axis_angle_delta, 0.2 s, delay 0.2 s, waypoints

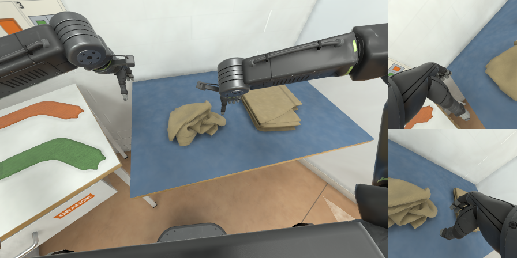R 506 -154 197, 0 0 -100, 89 -46 0, 50, tips 13 8 105, 18 70 106, 3 71 105, -10 71 102, -23 72 92. L 544 166 271, 0 0 -100, -100 0 0, 81, tips 13 10 103, 18 -89 104, 3 -90 105, -11 -90 102, -24 -88 86. Base. Head -5 52. Camera 128 -7 571, 60 -6 -79, -9 -100 0

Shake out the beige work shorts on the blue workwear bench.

right position: 0.1 1.9 -7.5; rotation: -0.01 0.01 -1.00 7.5; gripper: 5.0; thumb: 0.0 0.0 0.0; index: 0.0 0.0 0.0; middle: 0.0 -0.1 0.0; ring: 0.0 0.0 0.0; little: 0.0 0.0 0.0
left position: 0.0 -0.1 0.0
base: 0.0 0.0 0.0
